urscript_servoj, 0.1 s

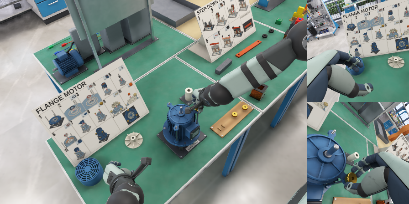R joints 134 5 38 107 56 1 30, 532 -139 190, 0 0 -100, 87 -49 0, 22, tips 13 21 105, 20 56 105, 4 55 105, -8 36 47. L joints 126 65 59 128 54 24 3, 502 226 229, 22 -46 -86, -90 -43 0, 38, tips 13 -14 104, 20 -65 106, 5 -65 106, -8 -34 56. Torso joints 748. Base. Camera 179 297 902, 53 -35 -77, -64 -76 -10
servoj([2.3347, 0.0890, 0.6672, 1.8677, 0.9740, 0.0214, 0.5320]) # right
rq_move(185) # right
set_thumb([0.013, 0.021, 0.105]) # right
set_index([0.020, 0.056, 0.105]) # right
set_middle([0.004, 0.055, 0.105]) # right
set_ring([-0.008, 0.036, 0.047]) # right
servoj([2.2053, 1.1321, 1.0361, 2.2366, 0.9369, 0.4119, 0.0562]) # left
rq_move(134) # left
set_thumb([0.013, -0.014, 0.104]) # left
set_index([0.020, -0.065, 0.106]) # left
set_middle([0.005, -0.065, 0.106]) # left
set_ring([-0.008, -0.034, 0.056]) # left
set_torso([0.748])
set_base([0.000, 0.000, 0.0000])

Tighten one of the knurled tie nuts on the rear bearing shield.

servoj([2.3816, 0.2988, 0.5876, 1.9765, 0.6485, 0.1719, -0.0327]) # right
rq_move(172) # right
set_thumb([0.013, 0.019, 0.105]) # right
set_index([0.020, 0.058, 0.105]) # right
set_middle([0.004, 0.058, 0.105]) # right
servoj([2.2032, 1.1314, 1.0355, 2.2323, 0.9342, 0.4106, 0.0529]) # left
set_base([0.000, 0.000, -0.0004])
